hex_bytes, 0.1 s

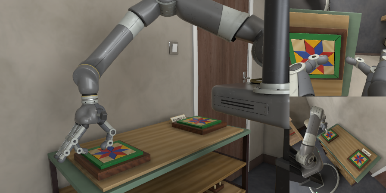R -198 298 741, 2 100 -7, -79 -3 -61, 48, tips 0 -39 158, 30 125 157, 0 33 160, -30 119 162. Base. Camera 1182, -1 14 99, 100 5 0

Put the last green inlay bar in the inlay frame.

8E280172281C7D6801B4E8008008008008008008008008008008297E7800800800
